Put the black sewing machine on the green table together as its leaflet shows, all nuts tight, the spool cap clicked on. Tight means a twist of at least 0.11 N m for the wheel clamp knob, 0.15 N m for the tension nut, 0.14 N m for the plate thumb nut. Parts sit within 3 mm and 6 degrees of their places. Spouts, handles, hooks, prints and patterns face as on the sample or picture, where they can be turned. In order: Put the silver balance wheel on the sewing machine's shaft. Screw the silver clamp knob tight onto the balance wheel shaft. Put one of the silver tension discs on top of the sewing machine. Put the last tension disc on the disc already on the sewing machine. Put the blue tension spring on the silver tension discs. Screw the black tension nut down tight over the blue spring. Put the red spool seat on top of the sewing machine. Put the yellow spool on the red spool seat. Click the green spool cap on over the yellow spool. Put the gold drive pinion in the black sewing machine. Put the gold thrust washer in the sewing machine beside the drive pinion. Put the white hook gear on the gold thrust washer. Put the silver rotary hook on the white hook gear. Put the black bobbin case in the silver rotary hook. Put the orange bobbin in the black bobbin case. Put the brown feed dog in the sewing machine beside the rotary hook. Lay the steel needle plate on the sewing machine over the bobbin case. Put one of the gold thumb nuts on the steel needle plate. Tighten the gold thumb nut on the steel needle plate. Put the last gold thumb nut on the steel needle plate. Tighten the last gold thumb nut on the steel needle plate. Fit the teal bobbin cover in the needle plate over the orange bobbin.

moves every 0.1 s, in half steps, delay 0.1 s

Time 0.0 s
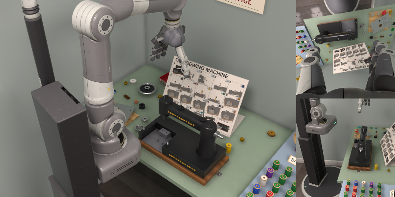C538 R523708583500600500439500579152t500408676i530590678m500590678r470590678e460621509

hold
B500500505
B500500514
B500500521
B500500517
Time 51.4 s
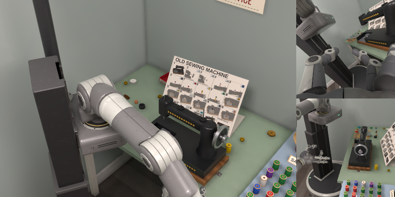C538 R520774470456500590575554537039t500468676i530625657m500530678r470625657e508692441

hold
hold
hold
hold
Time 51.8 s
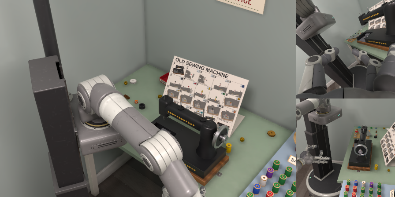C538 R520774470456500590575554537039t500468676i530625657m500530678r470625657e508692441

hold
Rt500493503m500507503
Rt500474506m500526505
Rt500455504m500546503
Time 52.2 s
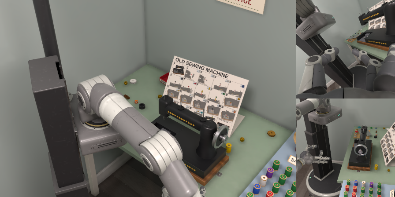C538 R520774470456500590575554537042t500466676i530625657m500532679r470625657e508692441

Rt500452499m500547498
Rt500461494m500535495
Rt500479494
Rt500490496
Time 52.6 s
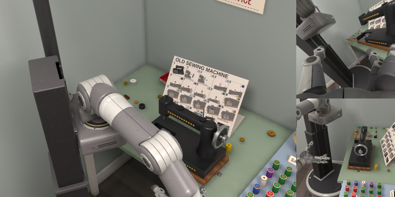C538 R520774470456500590575554537144t500417680i530625657m500584680r470625657e508692441

hold
R500500502t500501499m500497500
R492502513505494495500t500511499m500488499
R484504526512484488500
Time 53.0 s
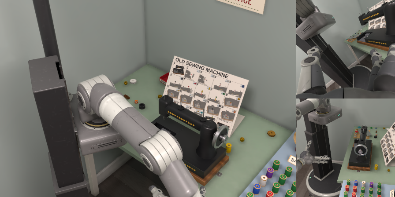C538 R520774471456500590575554537152t500409676i530625657m500590679r470625657e508691441

R478504537515478484500t500510499m500491499
R475504543517476482500t500508500m500489500
R473504544519476481500t500507500m500488500
R473506544519474481500t500507500m500488500
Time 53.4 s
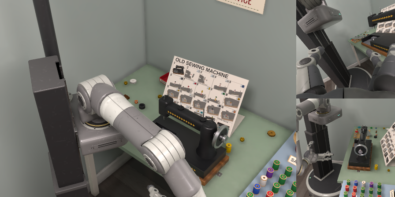C538 R515775478443496582574541553129t500422676i530625657m500575678r470625657e511692443

R473506544517474480500t500507500m500488500
R473504544515474480500t500507499m500488500
R475504545515474482500t500507499m500488500
R475504545517474482500t500508500m500488500
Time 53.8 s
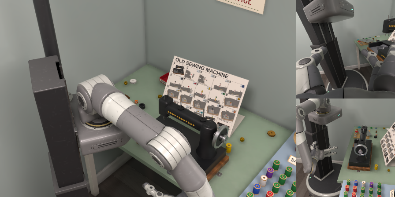C538 R509776487427495568566521572105t500430676i530625657m500559678r470625657e515692446

R473504544517474480500t500509500m500488495
R473504544516474478500t500510500m500488489
R473504544515474480500t500510500m500487483
R473504544515474480500t500510500m500489487
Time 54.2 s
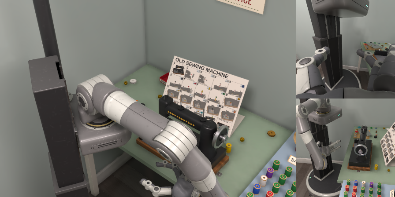C538 R502778497414499552552502586079t500440676i530625657m500542673r470625657e520690451

R473502546515474480500t500509499m500489493
R473502546516474478500t500511492m500497498e514488516
R473504546514474478500t500512487m500496500e510486514
R471502544514476478500t500512484
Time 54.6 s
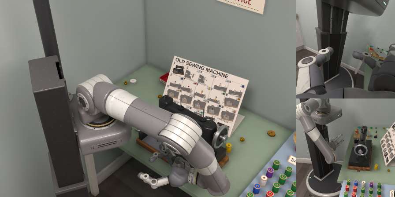C538 R496779507406508533532484594054t500452674i530625657m500529660r470625657e524687455

R471502544516476478500t500512488
R473502546516474478500t500509494
R473502546513474480500t500504500
R473504546514476478500t500497504i500498502m500493497r500497502
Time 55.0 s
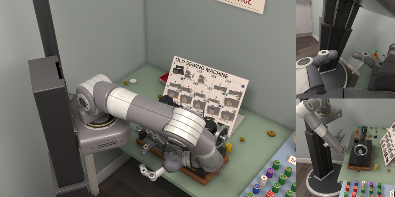C538 R489780517403521515508470595037t500467657i530625657m500527660r470625657e527683460

R471504546516476478500t500493503i500500499m500499500r500500499e513490520
R471504546516476478500t500503499i500500499r500501499e513494520
R474506549516476478500i500501499m500503501e518494527
R474508551514476476500e521494534
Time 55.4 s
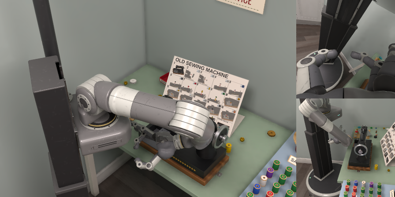C538 R483781527407536499484460590037t500465660i530623657m500525660r470624657e531681466

R474510553514476476500
R476512553516476478500
R477514555516476478500
R477516557516476478500
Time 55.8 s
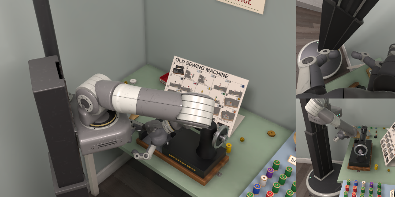C538 R477784538416552486459456580033t500470658i530625657m500527660r470625657e537680476

R477516557516476478500e528504565
R477518557514476476500e527506571
R479520559516476476500
R478520561516476478500
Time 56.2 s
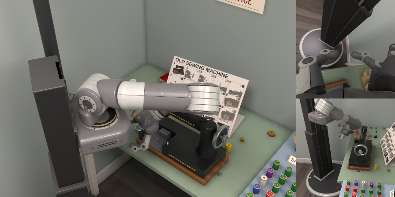C538 R472788551430568477437457565033t500470658i530625657m500527660r470625657e544682492

R478522563516476478500
R476526565518476476500e512506603
R476528565518478476500
R475528567518478478500
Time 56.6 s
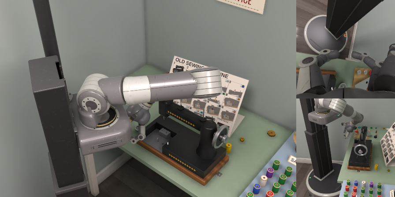C538 R468794565448581473419463546033t500470658i530625657m500527660r470625657e548682515

R473528569518476478500
R473528571518476476500e483500619
R473530571520478477500e476504612
R473530569520478479500e467502610
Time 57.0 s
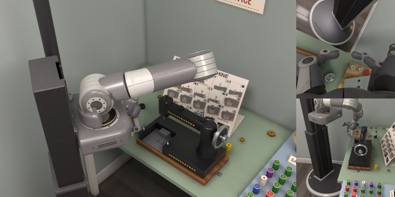C538 R462801581468592476407474525033t500470658i530625657m500527660r470625657e546683542

R475530567520480479500e459500605
R473528567521480479500e457502596
R476526561521482481500
R482524552517486484500
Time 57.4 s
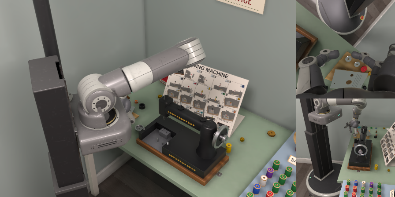C538 R457808596487598487401487507033t500470658i530625657m500527660r470625657e537684566

R485520542514488488500
R487516534514490490500
R490510525509494493500
R493508517507496495500
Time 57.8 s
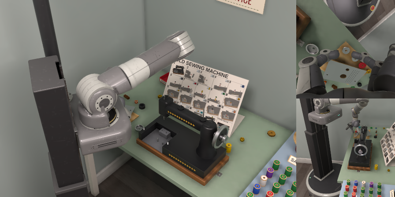C538 R453813607497600497400497496033t500470658i530625657m500527660r470625657e529684579

hold
R500500502
hold
hold
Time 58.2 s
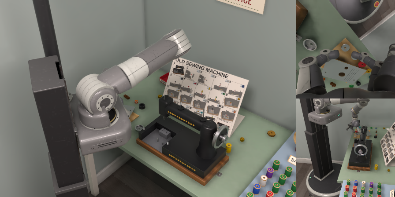C538 R452814609500600500400500494033t500470658i530625657m500527660r470625657e527685582

hold
R500512498
R501524496e502526502
R500528498
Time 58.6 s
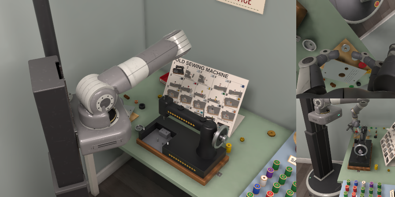C538 R452815609500600500400500494033t500470658i530625657m500527660r470625657e527685582

R500526498
R498520498
R500514500
hold
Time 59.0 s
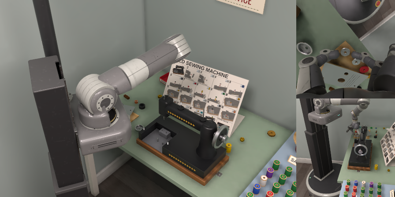C538 R452821609500600500400500494033t500470658i530625657m500527660r470625657e526691583

hold
hold
Rt500505500m500495500
hold
Rm500495500
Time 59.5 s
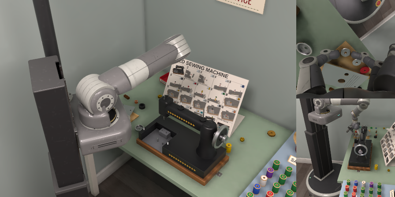C538 R453821609500600500400500494029t500472658i530625657m500524660r470625657e526691583

Rt500503500m500495500
Rt500503499m500495500
Rt500503499m500499500
Rt500500499m500498499
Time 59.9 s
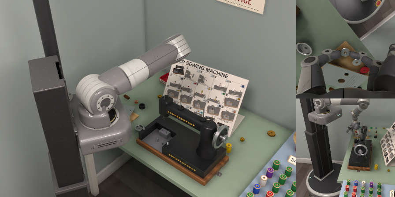C538 R452821609500600500400500494022t500475658i530625657m500521661r470625657e526691583

Rt500501498i500496503m500495497r500496504
Rt500502498i500493506m500493496r500493506
Ri500492506r500493506
Rt500504499i500492506r500492506
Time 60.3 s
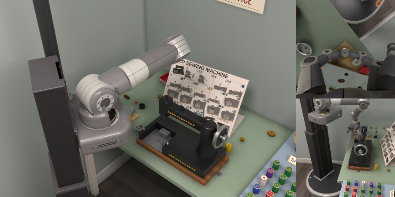C538 R452821609500600500400500494022t500475658i530620661m500520660r470620661e526691583

Ri500492506m500493498r500492506
Ri500492505r500492506
Ri500492505m500493497r500492505
Ri500492505r500492505
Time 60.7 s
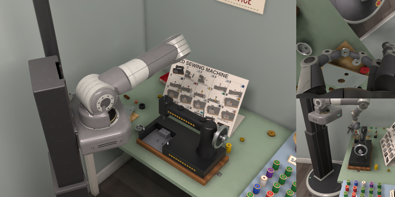C538 R452821609500600500400500494022t500475658i530610668m500520661r470611668e526691584

R500490500i500492505r500492505
R500470500i500492505r500492504
R509448497500498498500i500491504r500495503
R521432493500496498500r500496502e515440468
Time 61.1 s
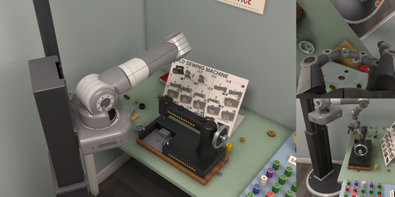C538 R453817609500600500400500494022t500475658i530600674m500520660r470600674e527688583

R538424490498494500500i500496502r500497501e524430447
R553418486498492500500e525418431
R561416485498492500500r500498501e521412420
R563416484498494500500r500497501e516416413
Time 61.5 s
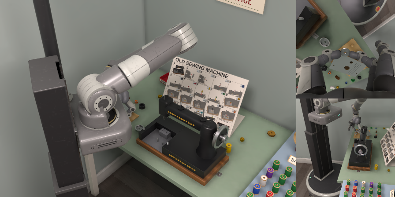C538 R462799606501600500401501489022t500475658i530595676m500520660r470597675e531673572

R565416484498494500500e511420407
R565416484498492500500e505424404
R565416484498492498500e497430402
R564418482498494498500e491436401
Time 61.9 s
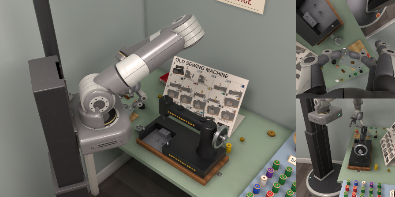C538 R477780603501600499401501483022t500475658i530595676m500520660r470594676e533654551

R564418480498494500500e486442399
R566418478500492500500e480448398
R571422475500492498500e478458397
R573428471500494498500
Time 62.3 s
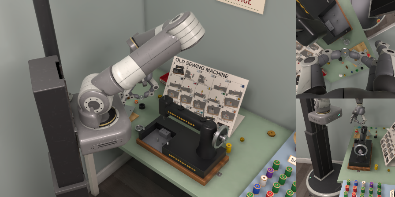C538 R491762598502600499403502478022t500475658i530595677m500520660r470594676e530641528

R578436468500494500500
R585448463500494500500
R589466459500494500500
R590486455500496502500e487508431
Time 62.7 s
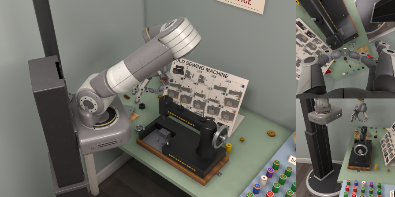C538 R509749590502600500404502473022t500475658i530595677m500520660r470594676e524635505

R585500459500496502500e495516444
R573510463500496500500e498516459
R560516467
R547516473498498500500
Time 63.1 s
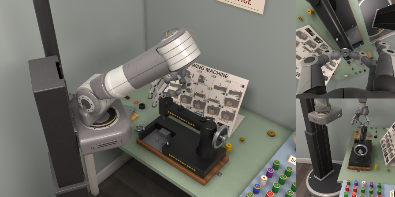C538 R526749581500600500405500470022t500475658i530595677m500520660r470594676e523638492

R536514479
R526512486500498500500
R515506492
R505502497
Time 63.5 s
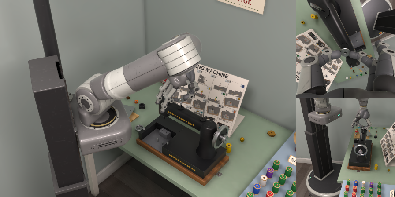C538 R533752577499600500405499468022t500475658i530595677m500520660r470594676e523640488

hold
R500500500
hold
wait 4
R500504500
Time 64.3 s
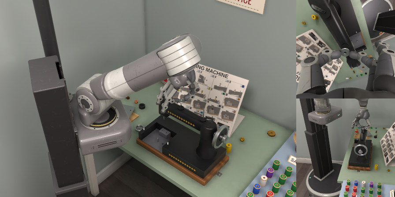C538 R534753576500600500405500468022t500475658i530595677m500520660r470594676e523640488

R500508500
R500510502
R497510504
R497510504
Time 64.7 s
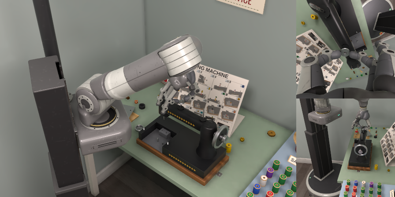C538 R534754577500600500405500468022t500475658i530595677m500520660r470594676e524641489

R500510500
R500510498
R500510500
R500510500
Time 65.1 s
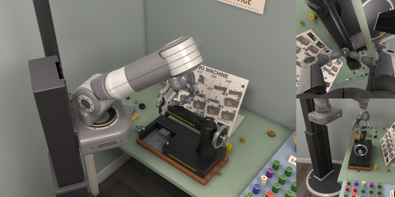C538 R533757577500600500405500468022t500475658i530595677m500520660r470594676e525642489

R500510500
R500510500
R500512500
R500512500
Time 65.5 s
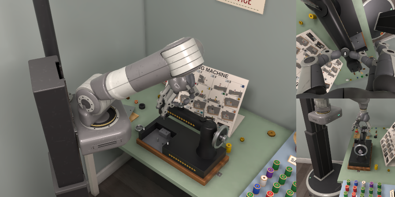C538 R534759577500600500405500468022t500475658i530595677m500520660r470594676e526643490

R500510500e507510497
R500510500
R500510498
hold
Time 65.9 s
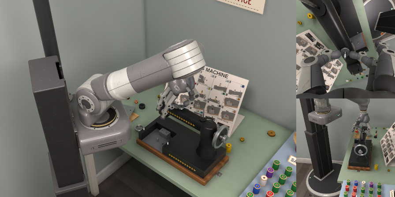C538 R534762577500600500405500468022t500475658i530595677m500520660r470594676e527645490

hold
Rt500503498m500494497
Rt500501499m500497499
Rt500499500m500501500
Rt500498500m500502500
hold
Rt500499500i500507497m500503500r500507497
Rt500501500i500517491m500502500r500517491
Ri500517490r500517491
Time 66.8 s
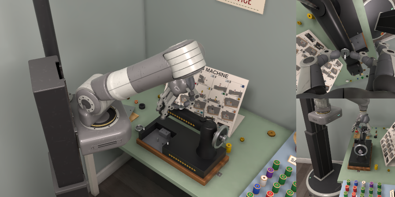C538 R534762577500600500405500468025t500473658i530596676m500522660r470596676e527645490

Ri500515490r500516490
Ri500513490r500515489
Ri500511491r500511491
Rt500499500i500508494m500502500r500507494
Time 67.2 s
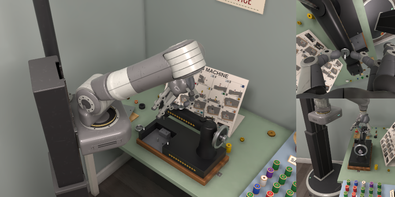C538 R534762577500600500405500468026t500474658i530616664m500523660r470617663e527645490

R500484500t500496500m500504500
R500464502r500502498
R493450505
R484446512500502498500
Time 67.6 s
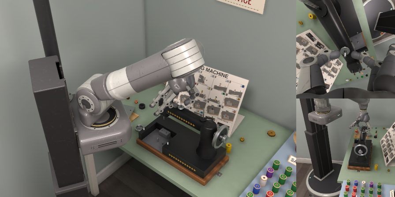C538 R534758577500600500405500468031t500472658i530624657m500526660r470624658e525643490

R463456529500506498500e490480515
R436472547500506500500e504488537
R420490558500506500500e511488558
R413502561498508498500e515490573
